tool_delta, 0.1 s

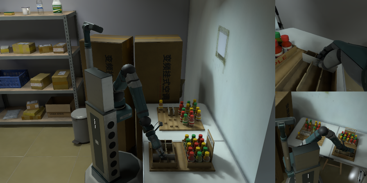R 146 990 1231, 50 86 -10, -4 -9 -99, 10, tips 15 34 124, 21 60 125, 4 59 125. Base. Camera 1063, -1 41 91, 100 2 0

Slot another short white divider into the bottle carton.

R500500500500500500493t500504500i500496500m500495500 B500500500
